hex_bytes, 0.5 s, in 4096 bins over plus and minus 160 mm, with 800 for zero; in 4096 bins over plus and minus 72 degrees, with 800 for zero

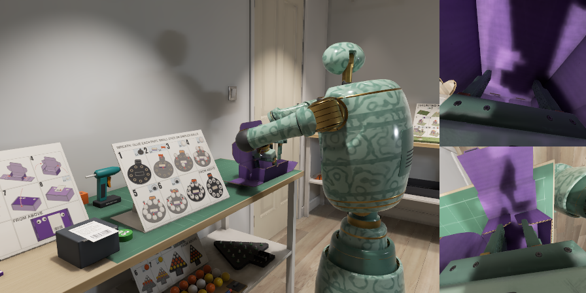R 280 373 1706, -3 100 -9, 78 -3 -63, 38. L 230 432 1635, 20 95 24, -78 0 63, 87. Base. Camera 1249, 0 18 98, 100 1 0

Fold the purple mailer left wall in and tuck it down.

7FE7FE8078298017FEA50800800800800800800341800800800
